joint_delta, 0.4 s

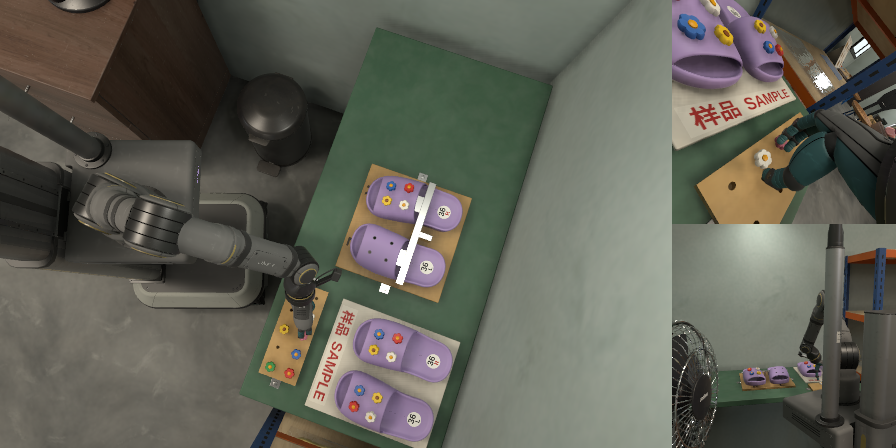R joints 25 37 8 107 -64 47 126, 444 -225 50, 1 0 -100, -6 -100 0, 35, tips 13 15 104, 18 63 105, 3 63 105. Torso joints 538. Base. Camera 510 -187 1236, 0 15 -99, 100 0 0

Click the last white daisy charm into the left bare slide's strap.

R495519495490492495511500t500500500i500500500m500500500
